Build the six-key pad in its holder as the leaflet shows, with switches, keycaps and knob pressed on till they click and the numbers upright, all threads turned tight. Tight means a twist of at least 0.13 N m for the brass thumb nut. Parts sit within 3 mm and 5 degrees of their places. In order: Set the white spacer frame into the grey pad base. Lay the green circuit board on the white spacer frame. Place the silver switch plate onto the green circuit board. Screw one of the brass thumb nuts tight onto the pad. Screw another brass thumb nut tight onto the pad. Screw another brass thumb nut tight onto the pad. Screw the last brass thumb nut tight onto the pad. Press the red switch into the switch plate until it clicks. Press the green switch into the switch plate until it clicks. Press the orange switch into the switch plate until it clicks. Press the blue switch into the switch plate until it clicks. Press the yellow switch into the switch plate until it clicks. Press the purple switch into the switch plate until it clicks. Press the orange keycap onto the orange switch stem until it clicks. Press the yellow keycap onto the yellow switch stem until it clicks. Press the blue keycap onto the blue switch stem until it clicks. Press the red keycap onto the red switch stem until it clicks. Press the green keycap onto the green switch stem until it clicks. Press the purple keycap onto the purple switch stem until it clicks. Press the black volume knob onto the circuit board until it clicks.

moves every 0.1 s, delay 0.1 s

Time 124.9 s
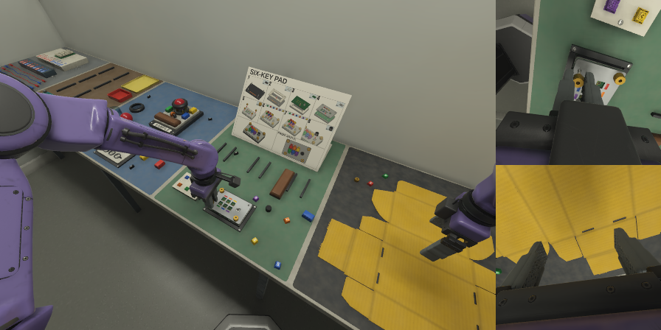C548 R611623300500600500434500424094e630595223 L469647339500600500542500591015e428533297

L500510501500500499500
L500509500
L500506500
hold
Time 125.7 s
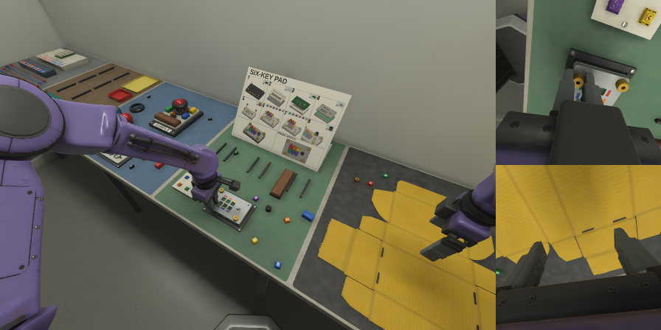C548 R611623300500600500434500424094e630595223 L469652340500600500551500586015e426537299

L500500500500574500500
L500500500501577500500e470524504
L500500500501578500500
L500500500501578500500e474527503
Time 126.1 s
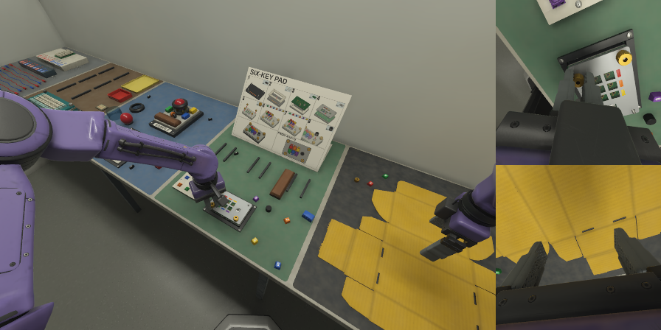C548 R611623300500600500434500424094e630595222 L470652340500600500597500524015e417544300

L500501500500578500500
L500501500500578500500
L500500500500578500500e482523501
L500500500501578500500
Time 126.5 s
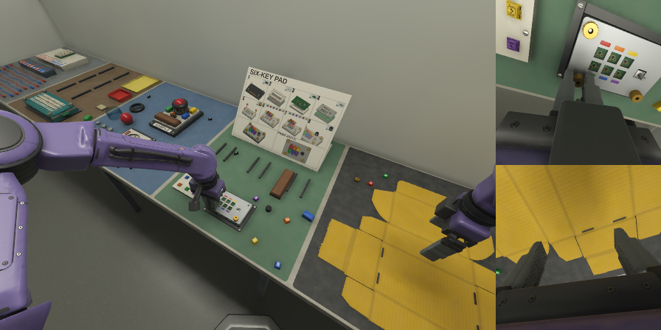C548 R611623300500600500434500424094e630595223 L470652340500600500588500452015e412549300

L500500500501578500500e484523500
L500500500501578500500
L500500500501578500500e489522500
L500500500501578501500
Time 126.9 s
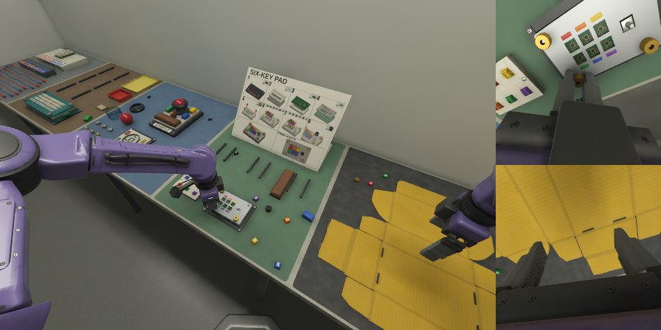C548 R611624300500600500434500424094e630595222 L470652340501600500522500402015e407556300

L500500500501578500500e490521499
L500500500501578500500
L500500500500578500500e492519499
L500500500501578500500
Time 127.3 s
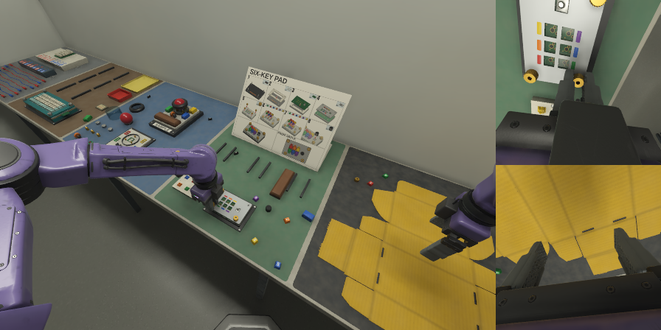C548 R611623300500600500434500424094e630595222 L470652340500600500433500426015e403563300

L500500500501578500500e494519499
L500500500501578500500
L500500500501578500500e494517498
L500500500501578500500
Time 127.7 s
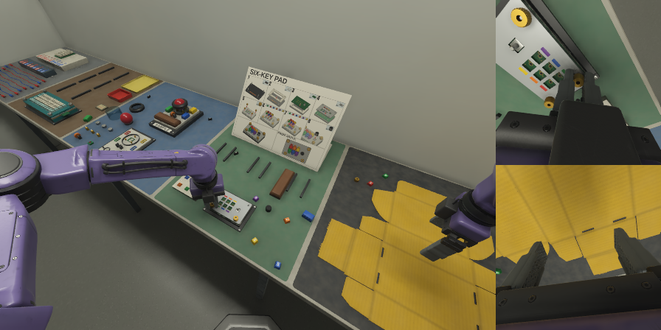C548 R611623300500600500434500424094e630595223 L470652340500600500400500491015e401568300

L500500500501574500500e495516498
L500500500501554500500
L500500500500527500510
L500500500500489500508
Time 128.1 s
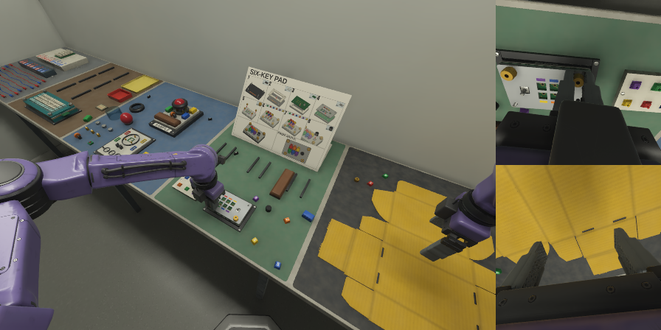C548 R611623300500600500434500424094e630595222 L470652340501600500424500565015e400572299

L500500500500456500500e504491502
L500500500500434500500
L500501500500425500500e505487502
L500500500500421500500
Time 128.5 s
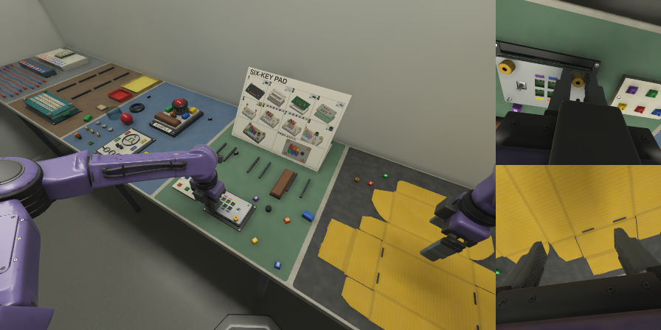C548 R611623300500600500434500424094e630595223 L470652340500600501405500532023e401569300

L500500500500420500500e506486502
L500500500499420499500
L500500500500420499500e506484501
L500500500500420499500
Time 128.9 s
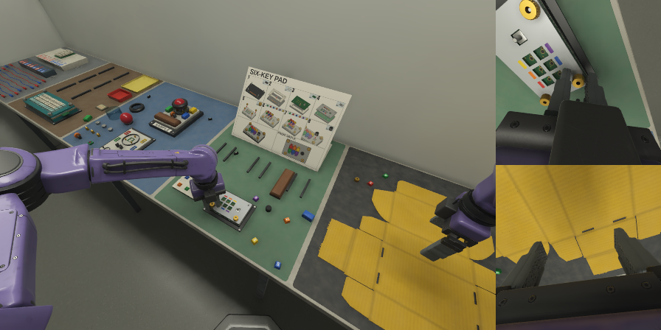C548 R611623300500600500434500424094e630595223 L470652340500600501409500458023e402566300

L499499500499420500500e508482501
L500499500499420500500
L500499500499420500500e510482501
L500500500500419500500
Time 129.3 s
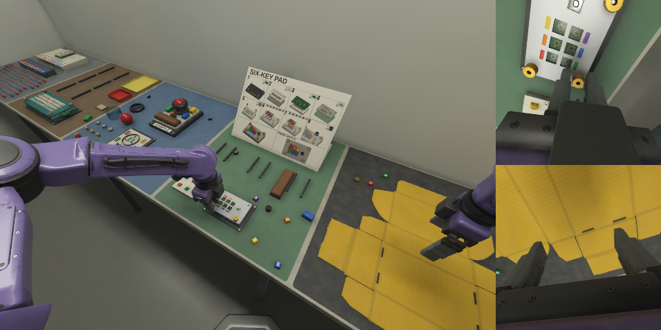C548 R611623300500600500434500424094e630595223 L470652340500600500474500403023e405560300

L500500500500419500500e512481500
L499500500500420500500
L500500500500420500500e515480500
L500500500500420499500
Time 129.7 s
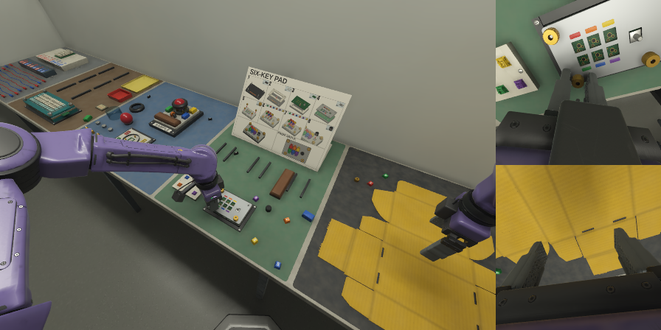C548 R611623300500600500434500424094e630595223 L470652340500600501566500425023e411552301

L500500500500420499500
L499499500500420499500e521477498
L499499500499420500500
L500499500499420500500e525478497
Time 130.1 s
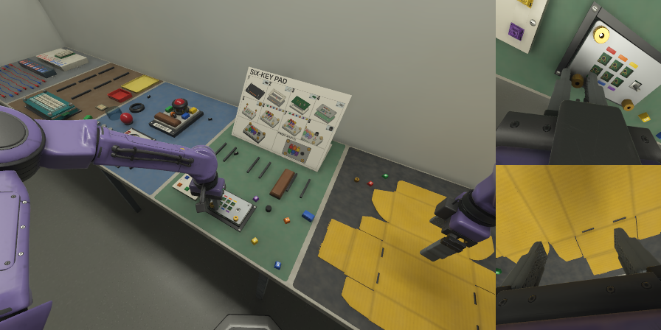C548 R611623300500600500434500424094e630595223 L470652340500600501600500503023e417544300

L500500500500420500500
L500500500500420500500e529479496
L499500500500420500500
L499499500500420499500
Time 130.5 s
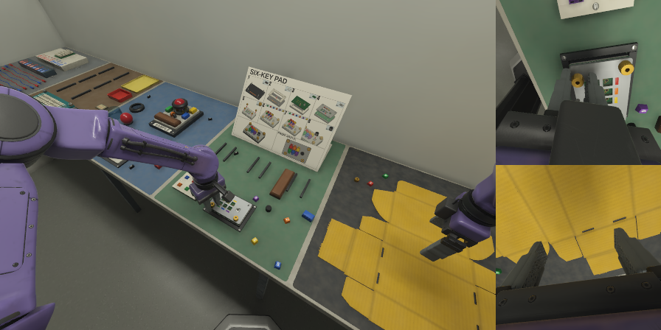C548 R611623300500600500434500424094e630595223 L470652340500600500570500571023e424539299

L499499501500424499500e532483493
L500499501500444500500
L500500501500467500500
L500500500
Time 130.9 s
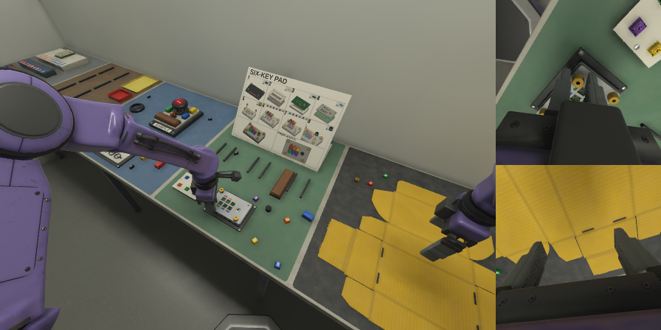C548 R611623300500600500434500424094e630595223 L469652340501600500496500600023e434534298

hold
hold
hold
L500500500500524500488e487505503
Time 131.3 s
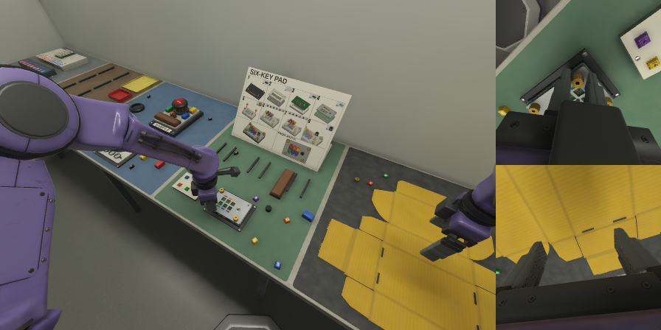C548 R611623300500600500434500424094e630595223 L470652340500600500484500599023e436533297

L500500500500548500500
L500500500500568500500e468516506
L500500500501575500500
L500500500501577500494e466521506
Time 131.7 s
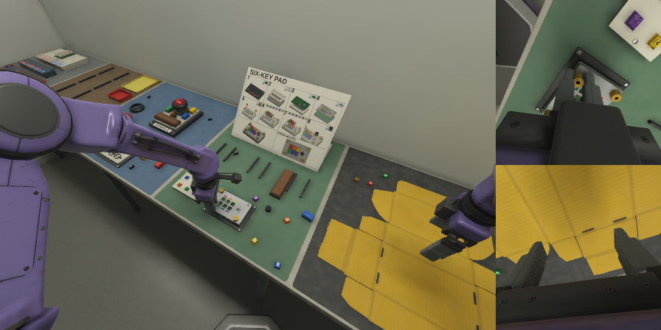C548 R611623300500600500434500424094e630595222 L470652340500600500532500595015e428537299

L500500500501578500500
L500500500500578500500e468524505
L500500500500578500500
L500500500500578500500e473524502
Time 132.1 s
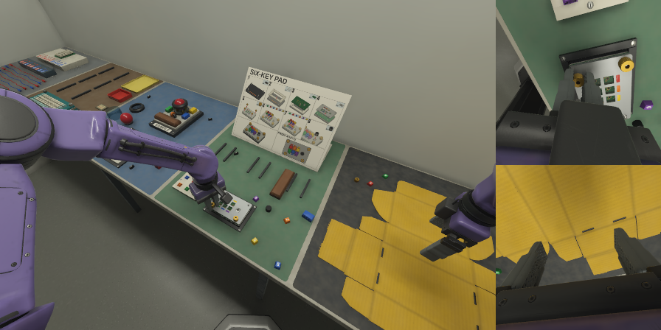C548 R611624300500600500434500424094e630595222 L470652340500600500592500538015e418544300

L500500500500578500500
L500500500500578500500e478525501
L500500500500578500500
L500500500500578500500e482525501
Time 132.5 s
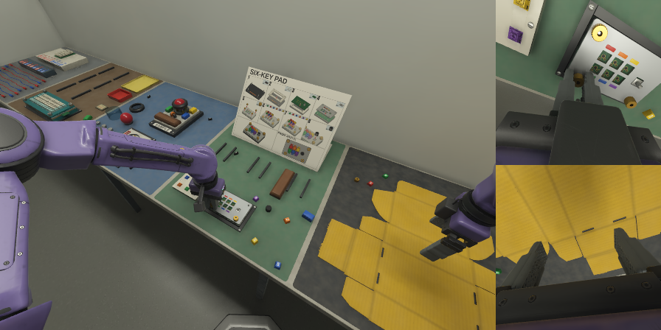C548 R611623300500600500434500424094e630595223 L470652340500600500590500456015e411551301

L500500500501578500500
L500500500501578500500e486522500
L500500500501578500500
L500500500500578500500e488521499
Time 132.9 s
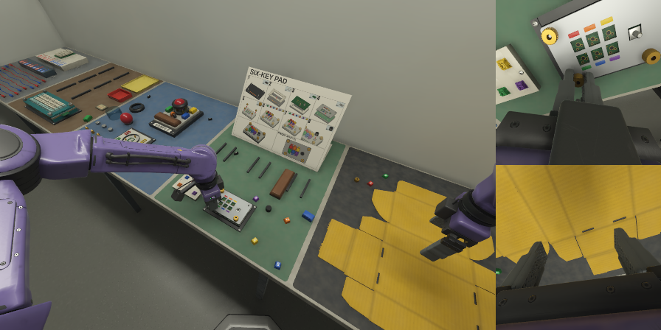C548 R611623300500600500434500424094e630595222 L470652340500600500536500407015e407556300

L500500500500578500500
L500500500500578500500e491519499
L500500500501578500500
L500500499501578500500e491519498
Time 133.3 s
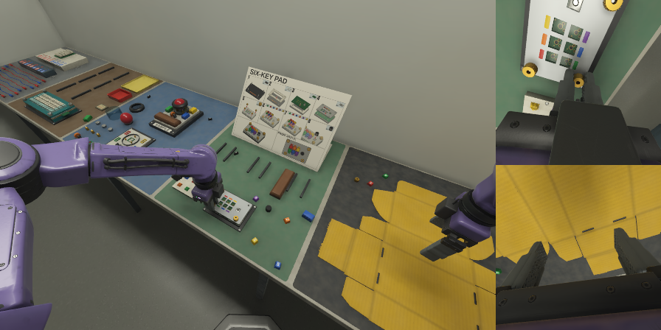C548 R611623300500600500434500424094e630595222 L470652340500600500453500412015e404562300

L500500499501578500500
L500500499501578500500
L500500499500578500500e494516498
L500500500500579500500
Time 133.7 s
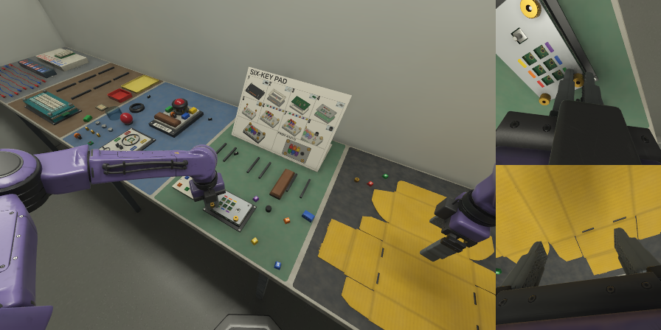C548 R611624300500600500434500424094e630595222 L470652340500600500401500487015e401568300

L500500500500575500500e495516498
L500500500500555500500
L500500500500527500510
L500500500500489500508
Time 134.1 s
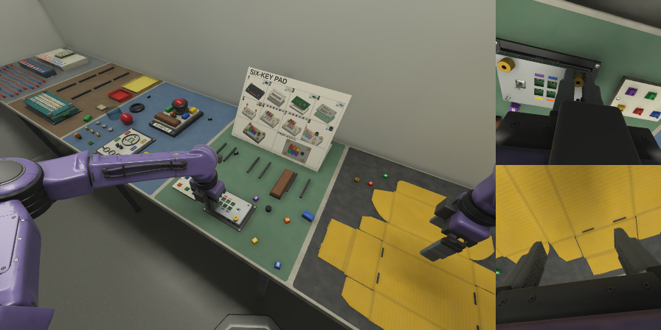C548 R611623300500600500434500424094e630595222 L470652340500600500418500557020e400572299

L500500500500456500500e502494501
L500500500500434500500
L500500500500424500500
L500500499500421500500e506484502
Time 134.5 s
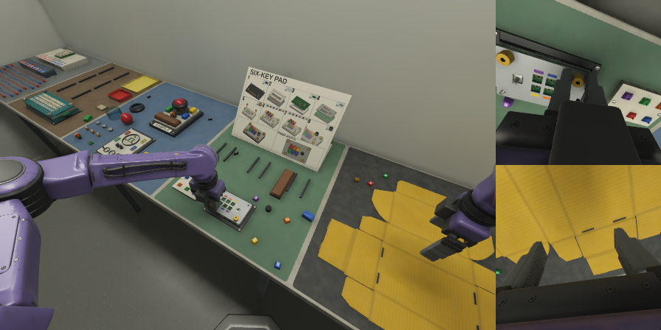C548 R611623300500600500434500424094e630595223 L470652340500600500402500518023e401569300

L500499500500420500500
L500499500500420500500e505486501
L500500500500420500500
L500500500500420499500
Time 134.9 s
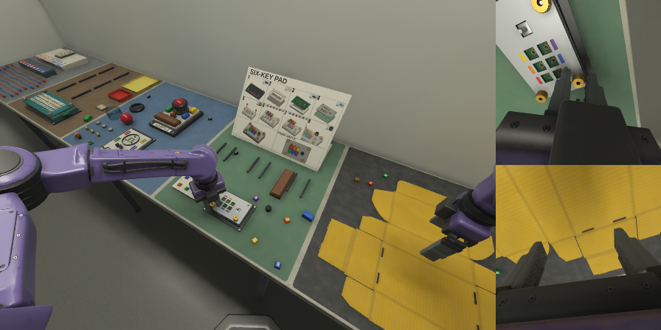C548 R611623300500600500434500424094e630595223 L470652340500600501423501437023e403564300

L500500500500420500500e508482501
L500500500499420500500
L500500500499420500500
L500500500500420499500e513480501
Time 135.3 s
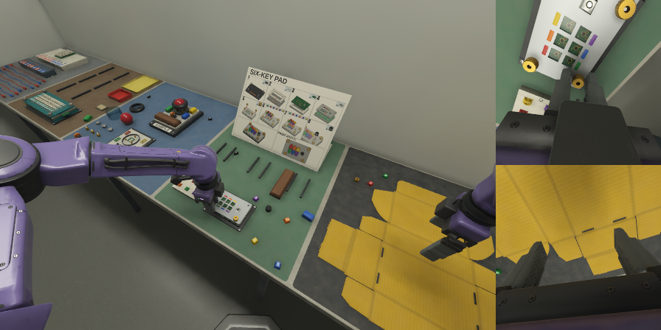C548 R611623300500600500434500424094e630595223 L470652340500600501488501401023e405560301

L499499500500420500500
L499499500500420500500e512480499
L499499500500419500500
L500500500500419499500e517479499
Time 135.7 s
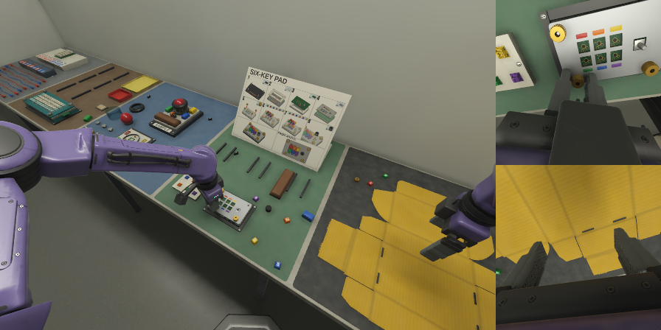C548 R611623300500600500434500424094e630595223 L470652340500600500576500435023e411551301

L500500500500419499500
L500500500500420499500e521478498
L500499500500420500500
L500500500499420500500e525478497
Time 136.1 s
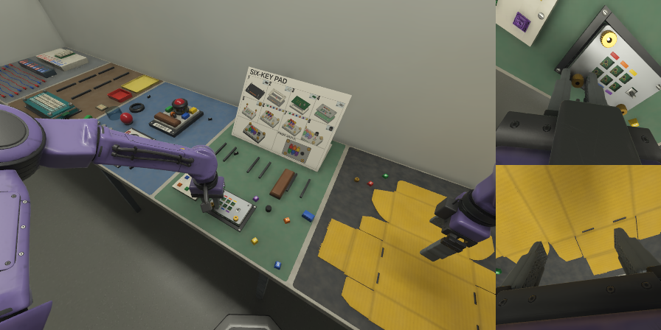C548 R611623300500600500434500424094e630595223 L470652340500600501599500517023e418544300

L500500500500420500500
L499500500500420499500e529480495
L499499500500420500500
L499499500500420499500
